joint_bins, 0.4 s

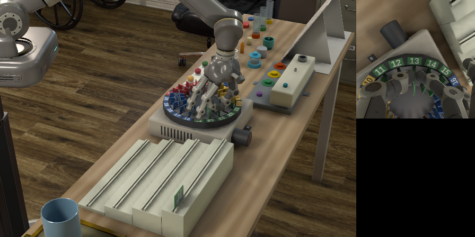R joints -28 62 -38 76 -124 -69 -29, 699 58 139, -7 -4 -100, -84 -53 8, 0, tips 0 -12 175, 30 95 176, 0 8 178, -30 95 176. Torso joints 940. Base. Camera 678 -1537 1104, -6 84 -54, 100 7 0

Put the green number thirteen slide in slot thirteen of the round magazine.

127 129 128 130 128 132 126 0 128 128 128 128 128 128 128 128 128 128 128 128 128 128 128 128
